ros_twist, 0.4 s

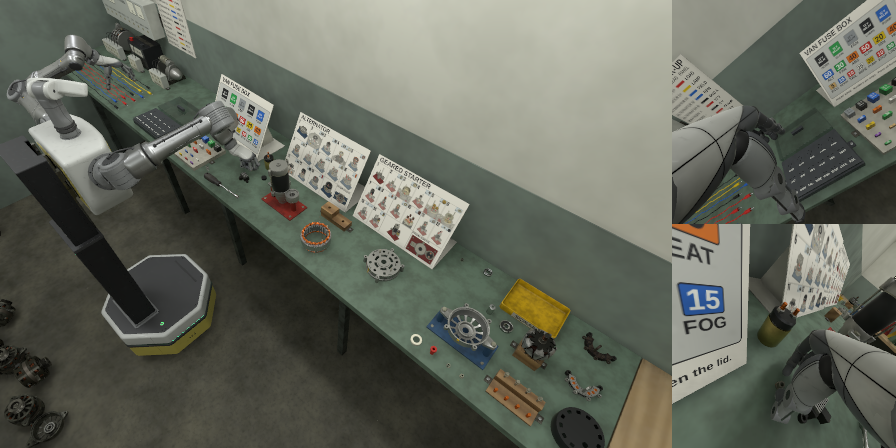R 638 -192 10, 2 -4 -100, 37 -93 4, 11, tips 17 32 122, 18 70 123, 7 47 81, -11 43 72. L 432 458 305, 0 0 -100, -100 0 0, 104, tips 9 10 133, 25 -112 135, 6 -113 135, -11 -113 131. Base. Camera -162 -1450 1254, 50 43 -76, 67 -75 2

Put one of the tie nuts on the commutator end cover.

right_twist: {linear: {x: 0.000, y: 0.001, z: -0.014}, angular: {x: -0.01, y: 0.00, z: -0.01}}
right_gripper: {position: 0.010}
right_thumb: {thumb_x: 0.000, thumb_y: 0.000, thumb_z: 0.000}
right_index: {index_x: 0.000, index_y: 0.000, index_z: 0.000}
right_middle: {middle_x: 0.000, middle_y: 0.000, middle_z: 0.000}
right_ring: {ring_x: 0.000, ring_y: 0.000, ring_z: 0.000}
left_twist: {linear: {x: 0.000, y: 0.000, z: 0.000}, angular: {x: 0.00, y: 0.00, z: 0.00}}
left_gripper: {position: 0.104}
left_thumb: {thumb_x: 0.000, thumb_y: 0.000, thumb_z: 0.000}
left_index: {index_x: 0.000, index_y: 0.000, index_z: 0.000}
left_middle: {middle_x: 0.000, middle_y: 0.000, middle_z: 0.000}
left_ring: {ring_x: 0.000, ring_y: 0.000, ring_z: 0.000}
cmd_vel: {linear: {x: 0.000, y: 0.000}, angular: {z: 0.000}}
